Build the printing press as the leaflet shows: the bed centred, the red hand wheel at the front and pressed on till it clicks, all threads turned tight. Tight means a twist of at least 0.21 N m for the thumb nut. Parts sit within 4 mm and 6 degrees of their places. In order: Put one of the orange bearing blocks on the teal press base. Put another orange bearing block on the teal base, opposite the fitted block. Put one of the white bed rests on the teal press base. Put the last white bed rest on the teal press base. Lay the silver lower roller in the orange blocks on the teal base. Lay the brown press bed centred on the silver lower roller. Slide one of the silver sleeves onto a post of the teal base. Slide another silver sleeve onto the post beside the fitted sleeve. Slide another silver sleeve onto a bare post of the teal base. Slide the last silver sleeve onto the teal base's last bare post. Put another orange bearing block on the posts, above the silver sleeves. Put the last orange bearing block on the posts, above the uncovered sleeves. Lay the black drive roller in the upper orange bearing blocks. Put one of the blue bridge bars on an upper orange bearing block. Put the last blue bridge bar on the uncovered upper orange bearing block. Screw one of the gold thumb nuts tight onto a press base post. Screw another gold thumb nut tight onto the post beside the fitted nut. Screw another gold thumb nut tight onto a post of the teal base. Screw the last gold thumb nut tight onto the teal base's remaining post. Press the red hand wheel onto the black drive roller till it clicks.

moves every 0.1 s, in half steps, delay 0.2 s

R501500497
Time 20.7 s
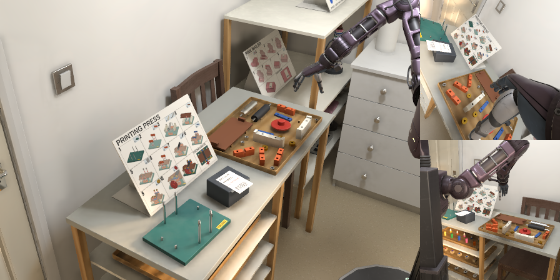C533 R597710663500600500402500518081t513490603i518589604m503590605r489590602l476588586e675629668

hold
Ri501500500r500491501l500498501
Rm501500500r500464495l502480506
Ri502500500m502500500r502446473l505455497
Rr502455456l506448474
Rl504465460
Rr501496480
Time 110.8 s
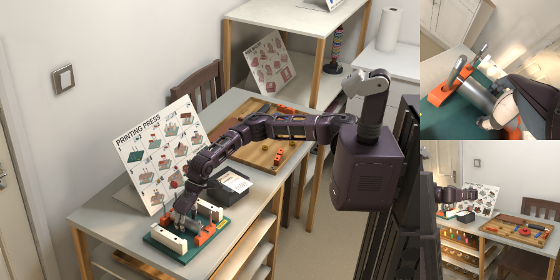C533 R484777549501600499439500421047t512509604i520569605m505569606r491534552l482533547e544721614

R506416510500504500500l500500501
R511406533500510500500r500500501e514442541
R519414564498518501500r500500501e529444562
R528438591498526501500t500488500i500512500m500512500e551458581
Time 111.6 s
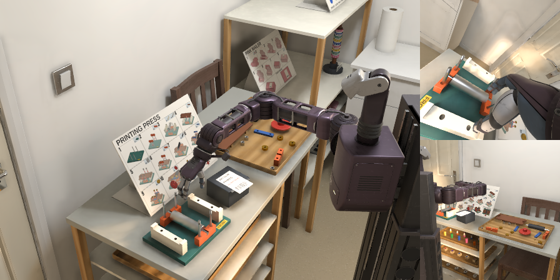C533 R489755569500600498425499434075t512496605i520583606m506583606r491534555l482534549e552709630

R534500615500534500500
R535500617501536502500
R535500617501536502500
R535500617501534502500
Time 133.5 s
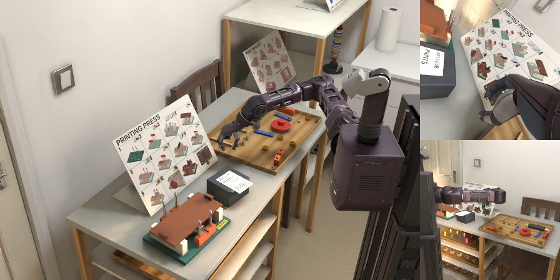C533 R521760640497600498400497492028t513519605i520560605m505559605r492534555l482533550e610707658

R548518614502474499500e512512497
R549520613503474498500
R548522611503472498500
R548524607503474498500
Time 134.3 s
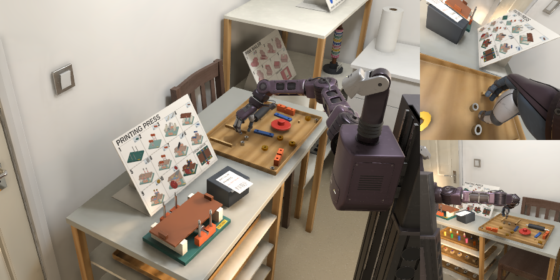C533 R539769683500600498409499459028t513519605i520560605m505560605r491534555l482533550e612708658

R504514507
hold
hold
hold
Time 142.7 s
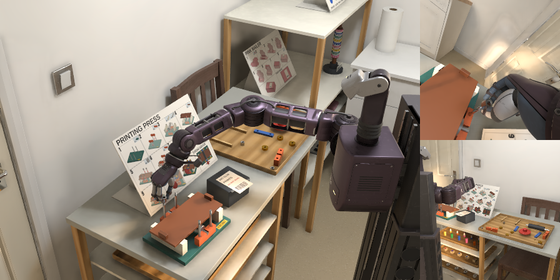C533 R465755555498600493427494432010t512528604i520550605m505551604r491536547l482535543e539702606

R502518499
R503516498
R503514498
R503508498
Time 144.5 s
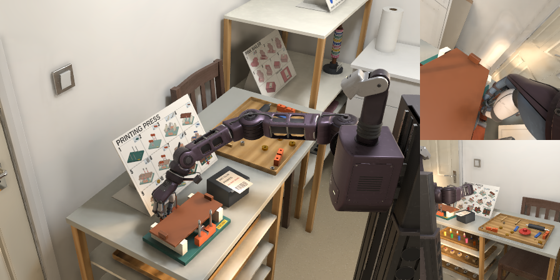C533 R465772554499599490427492432011t512528604i520551605m505552604r491536547l482535543e539714605

R502500499t500492500i500507500m500508500r500500503l500499503
Rt500490500r500499503
Rt500490500i500503500m501503501r500498506l501498505
Rt500492500r500500503l500500503
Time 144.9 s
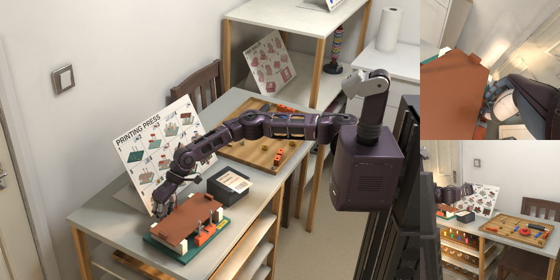C533 R465772554499599490427492432023t512523604i520558605m505560604r491535549l481534545e539714604

R502498499t500493500i500501500r500500503
R502484499t501495501l500500501e499486503
R502464499r500500502l500500501e499472506
R503428498t501499501e501454513
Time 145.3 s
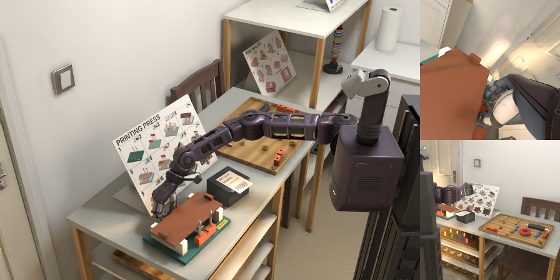C533 R465772554499599490427492432031t512516604i520559605m506560605r491535553l481534548e539714604

R506402501t501502500l501500501
R518396522t500504500
R535410549t500505500r500499501e530436564
R555442577502498499500
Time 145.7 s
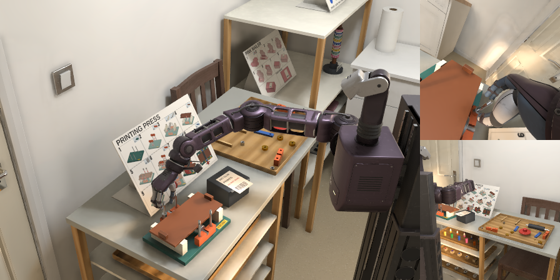C533 R466755556498599490427492432032t513515605i520560605m506560605r491535554l482534549e540703609

R564474592l500499501
R571504599503500498500
R571518599
R571526599503500498500e575506583
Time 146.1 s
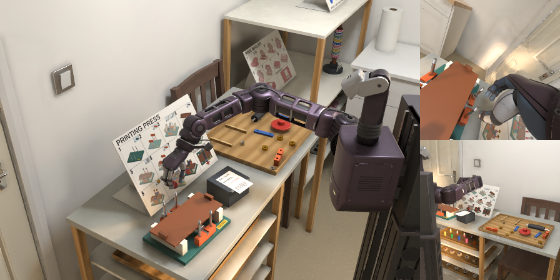C533 R475748570499600491427493432028t513519605i520560605m506560605r491534555l482533550e547697622

R570526598e574512574
R570526598504500500500e577514567
R570528598e581520562
R569528599e578518553
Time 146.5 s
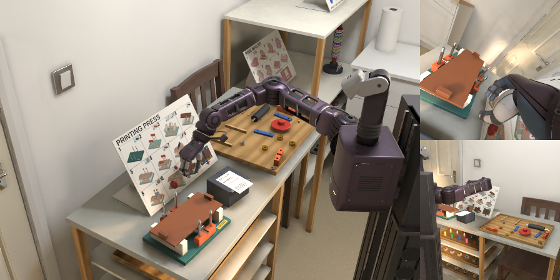C533 R488753590499600492427494432028t513519605i520560605m506560605r491534555l482533550e560698638

R566528595502500499500
R559526583
R550522568503498498500
R535516549
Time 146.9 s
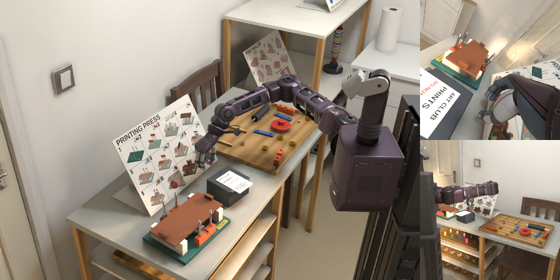C533 R501759609499600494427495432028t513519605i520560605m506560605r491534555l482533550e576701649

R521510529502500499500
R511506514
hold
hold
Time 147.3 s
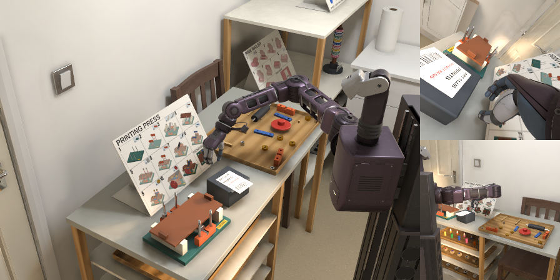C533 R507762618499600495427496431028t513519605i520560605m506560605r491534555l482533550e585704653

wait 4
R501500497
hold
hold
R501494497
R501482497e500482500
R499466498e500464500
R501450497e500450500
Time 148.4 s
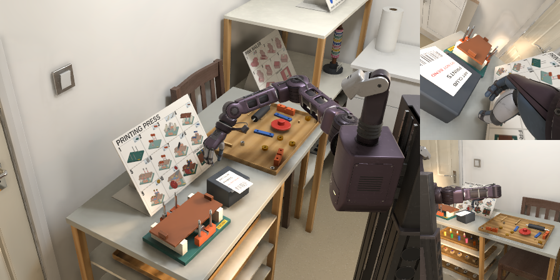C533 R507762618500600495427496432028t513519605i520560605m506560605r491534555l482533550e585704654

R501444497e500448500
R501444497e503448501
R502454499e500452500
R502472499e500468500
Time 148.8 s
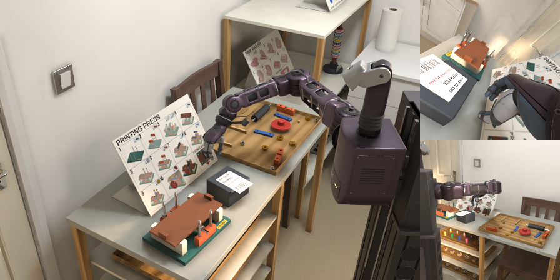C533 R507754618500600495427496431028t513519605i520560605m506560605r491534555l482533550e585696654

hold
R501498497
hold
hold
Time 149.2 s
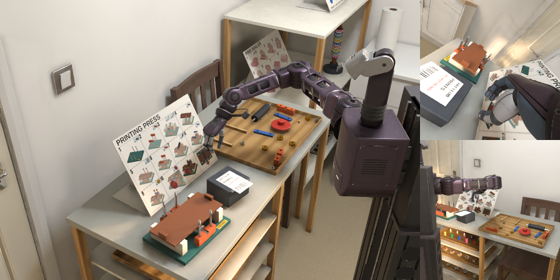C533 R507748618499600495427496432028t513519605i520560605m506560605r491534555l482533550e585689654

hold
B499499499
B495494492
B486483479
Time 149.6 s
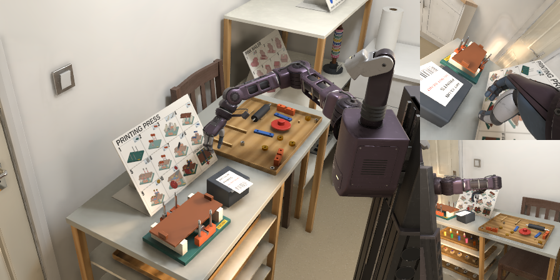C533 R507747618500600495427496432028t513519605i520560605m506560605r491534555l482533550e585690654

B475472464
B467463453
B462458445
B461457444
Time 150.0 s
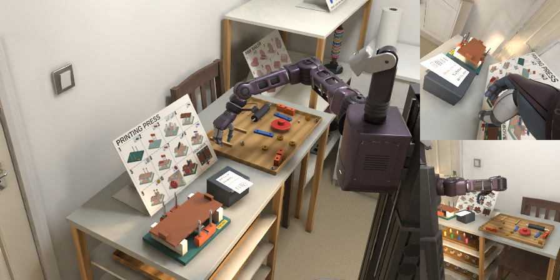C533 R524747639499600495421496439028t513519605i520560605m506560605r491534555l482533550e606690667

B462460447
B468466455
B477475467
B488486481
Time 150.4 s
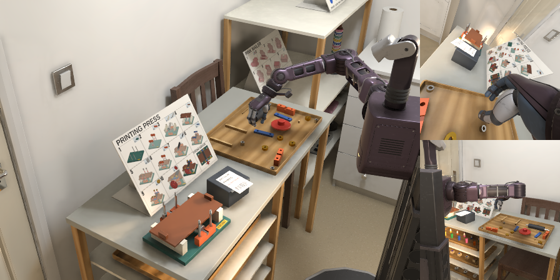C533 R554747668498600495413496450028t513519605i520560605m506560605r491534555l482533550e634690682

hold
hold
hold
hold
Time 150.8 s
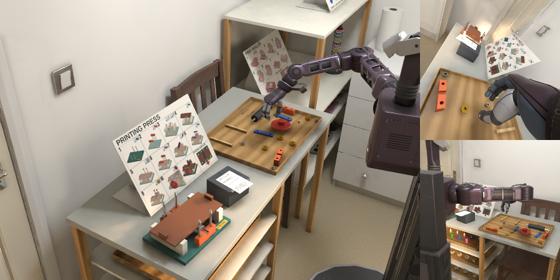C533 R565747676498600495411496455028t513519605i520560605m506560605r491534555l482533550e650689688

hold
hold
hold
hold
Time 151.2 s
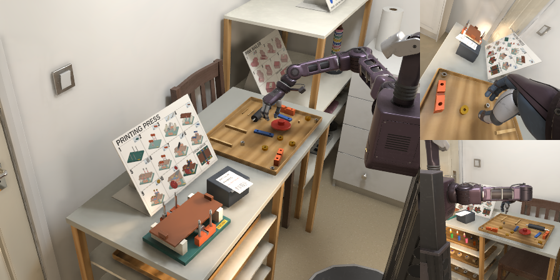C533 R565747676498600495411496454028t513519605i520560605m506560605r491534555l482533550e650690688

R512498509
R527498521t500502500m500499500
R553506543t500501500i500499500
R571514557502500499500
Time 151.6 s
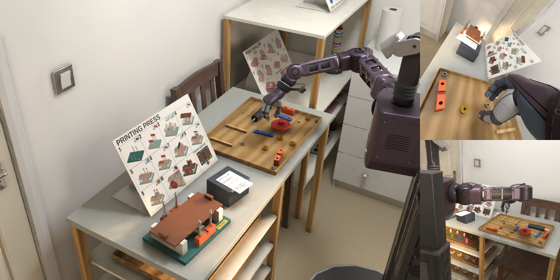C533 R566747677498600495411496454028t513519605i520560605m506560605r491534555l482533550e650690688

R586524569
R589530572503500498500
R588534573
R587534571503500498500
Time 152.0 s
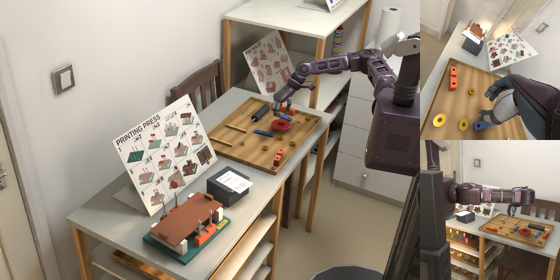C533 R582752690499600496411497454026t513520605i520559605m506559605r491534555l482533550e664692688

R588536573
R588536573503500498500
R588536573
R588536573504498500500
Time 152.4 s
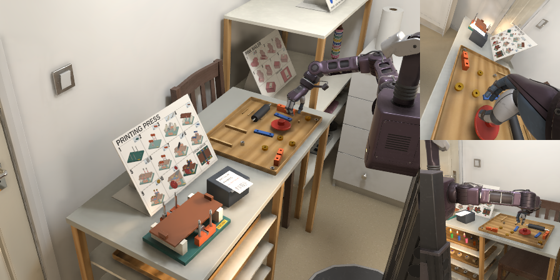C533 R596757703499600497411498454026t513520605i520559605m506559605r491534555l482533550e670693687

R587538571
R579538566503498498500
R565540556503500498500
R550540542503500498500
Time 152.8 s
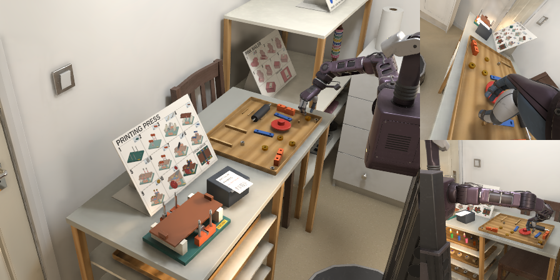C533 R613765717499600499411498454026t513520605i520559605m506559605r491534555l482533550e673694686

R530534526
R516526511
R506514501502500499500
hold
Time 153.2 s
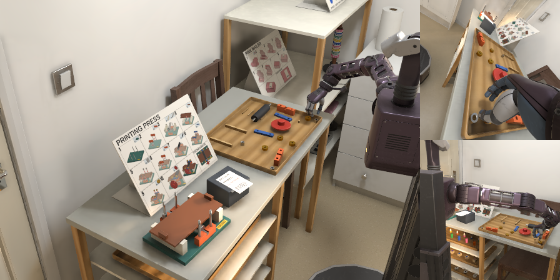C533 R621772725499600500411499454026t513520605i520559605m506559605r491534555l482533550e669697687

hold
hold
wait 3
R498498497
hold
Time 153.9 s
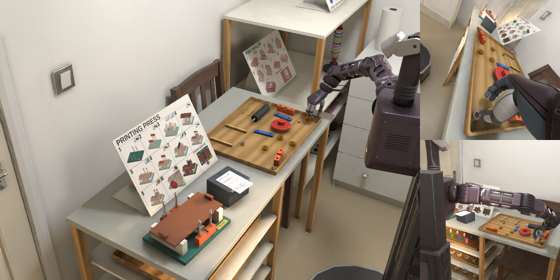C533 R622773725500600500411500454026t513520605i520559605m506559605r491534555l482533550e668698687

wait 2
R503500501t500504499i500499500m500498499
R508500505t500508498i500496499m500496499r500500498l501501499
R509500506t500503500i500499500m500498500r501500500l501500500
R508502505498500501500t500498500
R504510502r500500501l500500501
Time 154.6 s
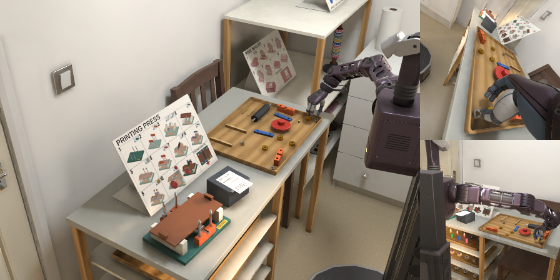C533 R623774726500600500411500454019t513525604i520557605m506556605r491534555l482533550e667698687

R503522501m500501500
R499526498
R501526497
R501522497
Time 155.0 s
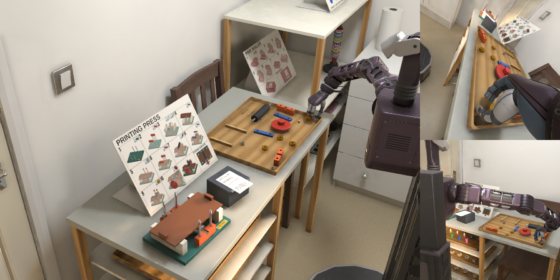C533 R623777727499600499411499454023t513521604i520557605m506557605r492534556l482533550e664701687

R502520499t500504500i500495500m500495500
R504514500t500499500
R507510500i500495500m500495500
Rt500502500i500499500m500499500
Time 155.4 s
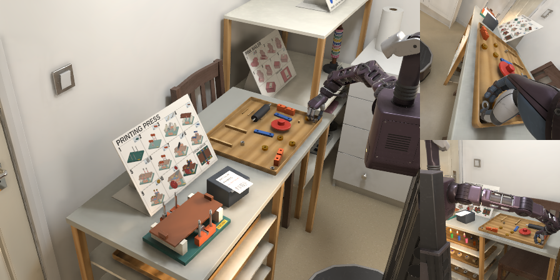C533 R624781727499600499411499454020t513523604i520555605m506555605r492534556l482533550e663704687

Rt501507499i499498499m499498499r500500498l500500498
Rt502512498i499496499m499496498
Rt502512497i499495498m500495498r500500497l501500498
R501498497t501506499i500496499m500497499l501500498
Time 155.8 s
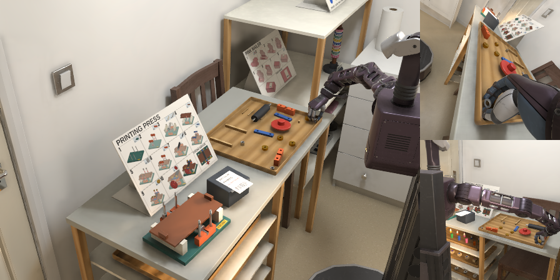C533 R624782727499600499411499454013t512526604i520552605m505552605r492534555l482533549e662706686

Ri500494499r500500498
Rr500500498l500500498
Rt501507498m500497499r500500498l500500498
Rt501508498i499494498m500497499r500500498
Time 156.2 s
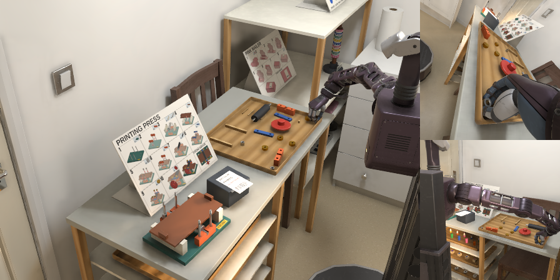C533 R625782727499600499411499454010t512528604i520552605m505550604r492534552l483533547e662706686

R499490494t501509497r500500498l500500498
R495476492m500497499r500500498
R479460478t501510497r500501498l500501498
R458448455500502500500i498493498m500496499
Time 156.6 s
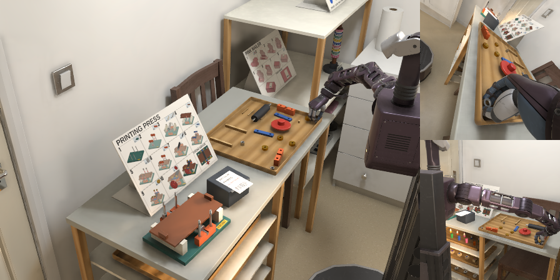C533 R625781727500600499411499454010t512528604i520551605m505550604r492533550l482533545e662706686

R434450433500504500500r500501499
R421462419500504500500t502510497r500501499l500501499
R415474414500504500500t502511497
R413482410500504500500
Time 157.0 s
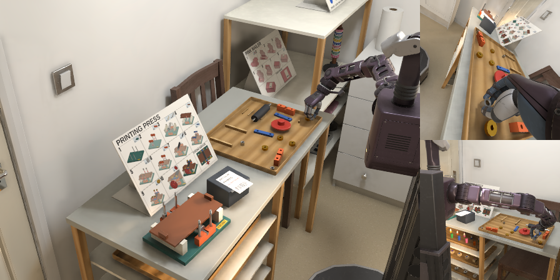C533 R616773718500600500411500455010t512528604i520551605m505549605r492534548l482534543e671697686

R413484410498504501500i499492497m500496498r499501499
R412484409499504503500
R412484409498504501500
R411484410498506501500
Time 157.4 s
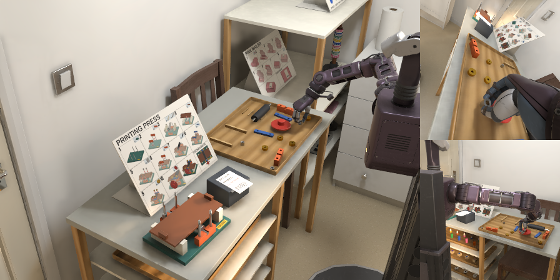C533 R600769702500600500410500457009t512528604i520551605m505549605r492535547l482535543e672695686

R413486413
R415488414500504500500
R424492420500504500500
R436498431
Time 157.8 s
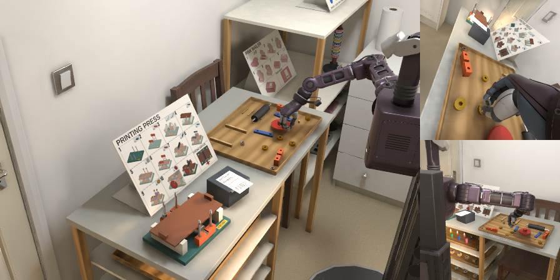C533 R581767683500600500408500460009t512528604i520551605m505549604r491536547l482535543e663698687

R451502448
R468504464
R482504478
hold
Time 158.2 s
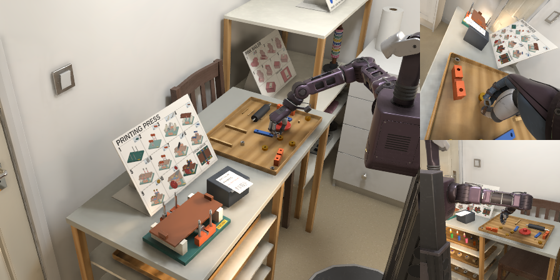C533 R572767673500600500408500461009t512528604i520551605m505549604r491536547l482535543e656700687

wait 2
Rt502512496r500501500
hold
R502498499500502500500
R502500499
hold
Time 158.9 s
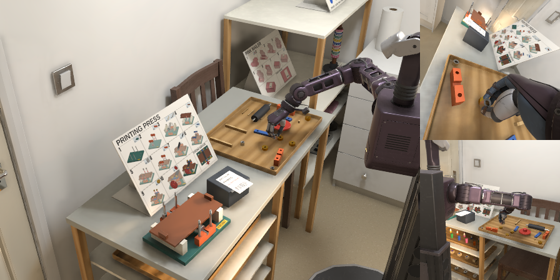C533 R570767671500600500408500461009t512528604i520551605m505549604r491536547l482535543e653701687

hold
hold
B501501501
B508504510
B521509525
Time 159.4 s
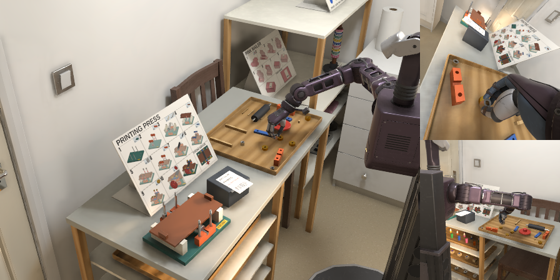C533 R571767671500600500407500462009t512528604i520551605m505549604r491536547l482535543e653701687

B535516542
B545521554
B550524561
B549524560
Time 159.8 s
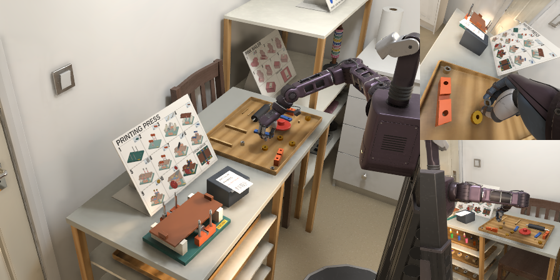C533 R556767664499600500410499456009t512528604i520551605m505549604r491536547l482535543e637701686

B542520551
B531514537
B516508521
R508496502
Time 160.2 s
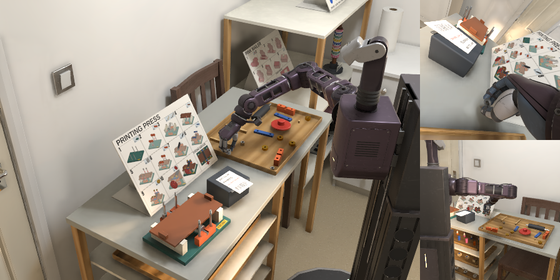C533 R517768641500600500419500442009t512528604i520551605m505549604r491536547l482535543e595701676

hold
hold
hold
hold
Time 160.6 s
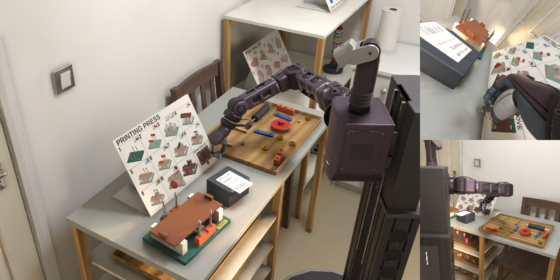C533 R512767636500600500421500439009t512528604i520551605m505549604r491536547l482535543e587701674

hold
hold
R500498496
R493494485
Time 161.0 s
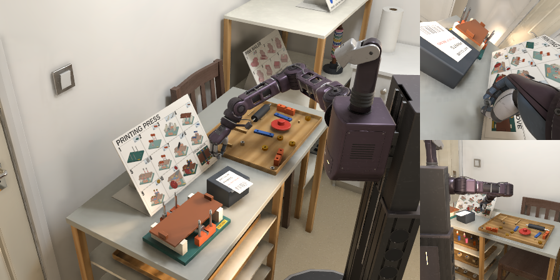C533 R511767636500600500421500439009t512528604i520551605m505549604r491536547l482535543e587701673

R484490467
R469482439500502500500
R455476417
R446470402500504500500t503512496m499497499
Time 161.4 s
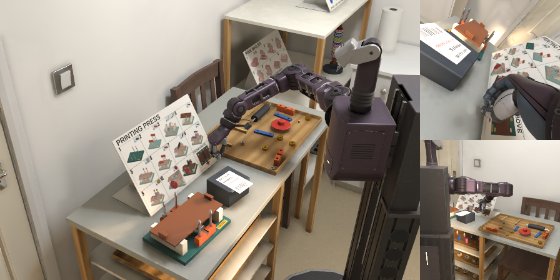C533 R510766633500600500421500439009t512528604i520551605m505549604r491536547l482535543e585701673

R443470397
R443470394500504500500
R444470396500504500500e417500446
R444470396501504502500e422496443
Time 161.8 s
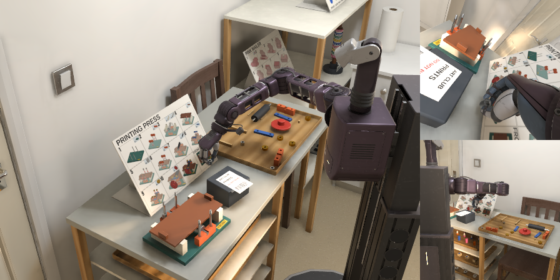C533 R500762616500600500420500440009t513528604i520551605m505549604r491536547l482535543e573703667

R443470397501504502500e421496434
R443470394e424496427
R443470397500504500500
R445472397500504500500
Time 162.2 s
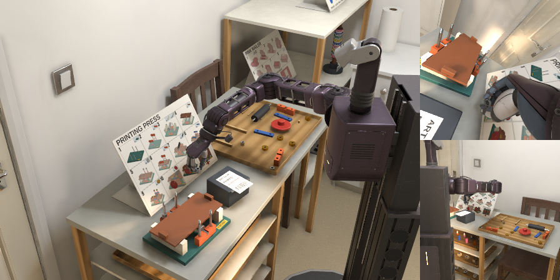C533 R490756597500600500418500442009t513528604i520551605m504549604r491536547l482535543e557703655

R446476399501504502500
R454486411499504503500
R463498429
R477508455
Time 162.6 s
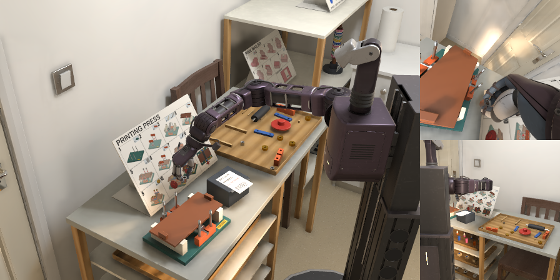C533 R479751577501600500417501445009t513528604i520551605m504549604r491536547l482535543e544702639

R490514476
R496512490
hold
Rt501512496
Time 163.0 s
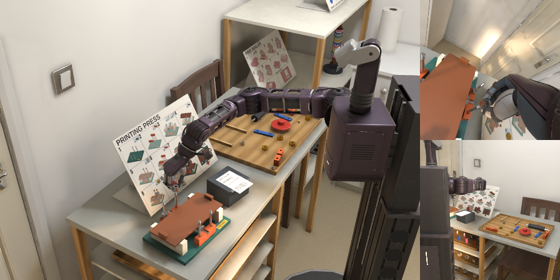C533 R473752567500600500416500446009t513528604i520551605m504549604r491536547l482535543e539703629

hold
hold
hold
R503498501497502502500
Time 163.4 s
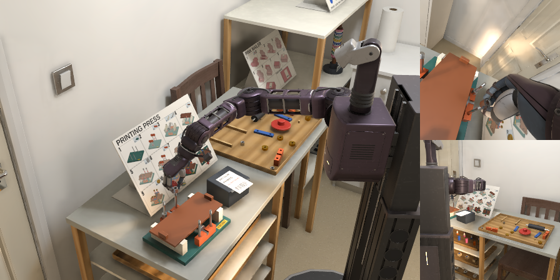C533 R473753567500600500416500446009t512528604i520551605m504549604r491536547l482535543e539704628

R504498502493500504500
R504500502493500504500
R504502502495500503500
R502504499497500502500
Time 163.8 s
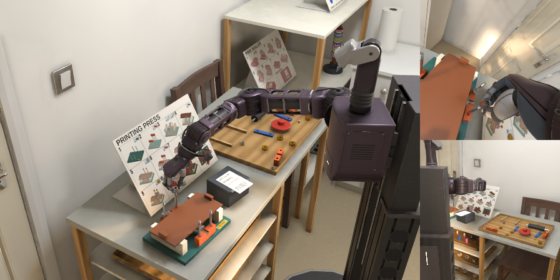C533 R473753567498600497416497446009t512529604i520551605m504549604r491536547l482535543e540705630

R502508499
R502512499
R502516499
R502518499
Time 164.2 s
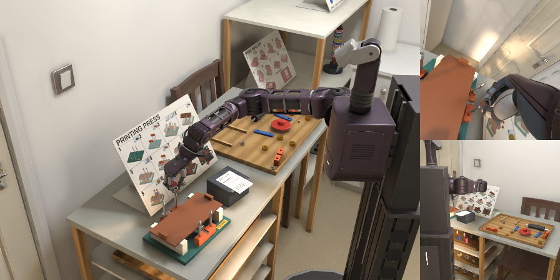C533 R473754567497600495416495446009t512529604i520551605m504549604r491536547l482535543e540706631

R503520498e502506499
R503518498e502504499
R502514499e502504499
Re498502497
